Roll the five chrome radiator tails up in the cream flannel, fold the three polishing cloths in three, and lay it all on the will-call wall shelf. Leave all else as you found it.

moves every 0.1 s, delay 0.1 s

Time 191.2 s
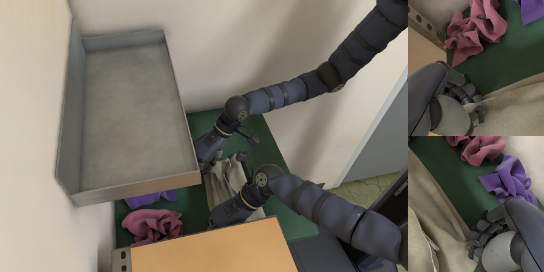C550 R503702385500600500416500445000t516546619i520558623m504560623r487560622l472562609e595649432 L512702338500600500592500539000t516455620i521441623m504439623r487439622l473437609e591627295

Rt500503500i500493499r500497500l500497500 L500503500t500496499i500506499r500503500l500503500
R499502500t500500501i500495500m500499501 Lt500500501i500504500m500500501
Rt500498502i500497500r500498500l500498500 Lt499503502i500502500m500499501r500502500l500502500
Rt500497502r500498500l500498500 Lt499504502i500501500r500502500l500502500
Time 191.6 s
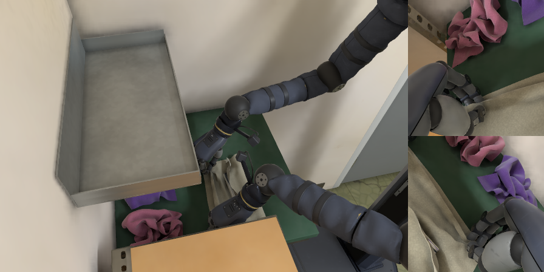C550 R503702385499600500416499445000t516544621i521557624m504559624r487557622l472559609e595649432 L512702338499600500592500539000t516456621i521442624m504441624r487442622l473440609e591627295

R500503500r500497500l500498500 Lt499502501i500501500m500500501r500502500l500502500
R500503500t499497501l500498500 Lt500502500
R500503500t500502499i500497499m500499500 Lt501495499i500503500m500502500l500501500
Rt501508497i500494498m500497499 L500504500t501488496i499507498m500504499r500501500l500501500
R500503499t502517492i499489496m500495498 Lt502479490i499512495m500506497
R499502499t503525487i499485493m500493497 L500503500t503474487i499516494m500508497r500502500l500502500
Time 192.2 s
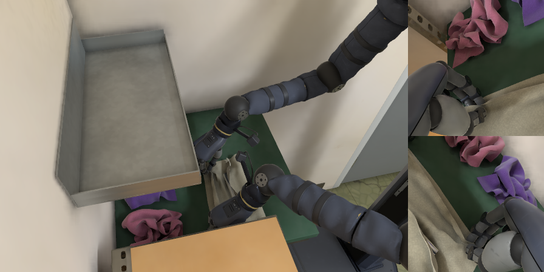C550 R503702385499600500416499445000t516542622i521556624m504558624r487554622l472556609e595649432 L512702338499600500592501539000t516457622i521443624m504443624r487445622l472443609e591627295

Rt503525487i499484494l500499500 Lt504474486i499516493
Rt504525487i499484493r500499500
Ri499483493m501496499 Lt504474486i500518493m501505498r500502500l500501500
Rt504525487i499482493r500498500l501498500
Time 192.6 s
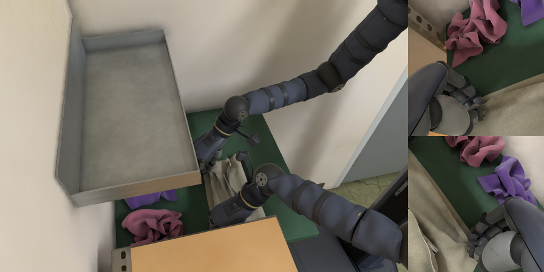C550 R503702385499600500416499445000t515544621i521556625m504553622r487554622l472555609e594649432 L512702338499600501592500539000t515456622i519443625m504447623r487447622l472445609e591627295

Lt504474486l500501500
Rm500496498 Lt503473485i498519492l500501500
Rt504526486i499481492m500495498r500499500l500499500 Lm500505498l500501500
R499502500r500499500 L499503500r500501500
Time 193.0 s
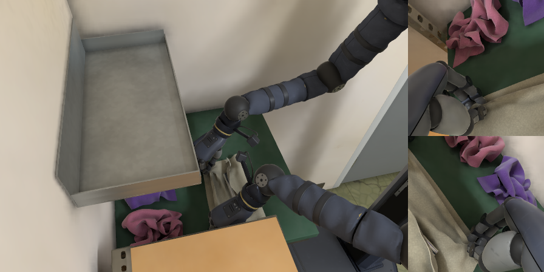C550 R503702385499600500416499445000t515544622i521555625m505553623r487552622l473553609e594649432 L512702338499600501592500539000t516456622i521443625m505448623r487448622l472446609e591627295

R500500500 L500501497
R500498500t504527486r500499500l500499500 L500498496
R500495500m500495498 L501495497
R500492500i499480491 L501492500m500505498l500501500
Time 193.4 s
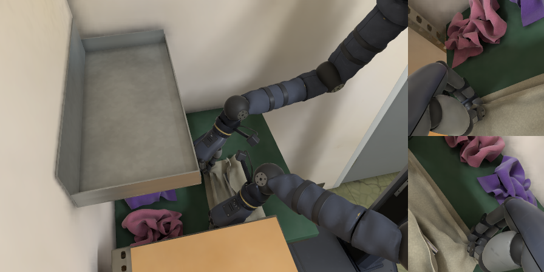C550 R503702385500600500416500445000t515545622i520556626m504552623r487551622l472553609e595649432 L512701338500600501592500539000t514456622i517443625m504448623r487449622l472447609e591627294

R501490501501500499500i499479491r500499500l500499500 L501490500499500500500
R501490501t504526486m500495498 L501489501t505472485
R500490500 L502490500
R502491500r500499500l500499500 L503491500
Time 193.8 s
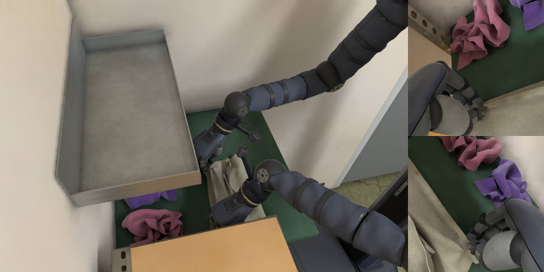C550 R503698385500600501416501445000t514548621i522556626m504550623r487550622l472552609e594649432 L512697338500600500592500539000t514456622i517443625m504448623r487449622l472447609e590626292

R504491500 L505491500500501499500i503520492
R505492501 L506491500
R505492501i497478491 L506491500500501500500
R505493501 L506492501500502500500m501506497r500501500
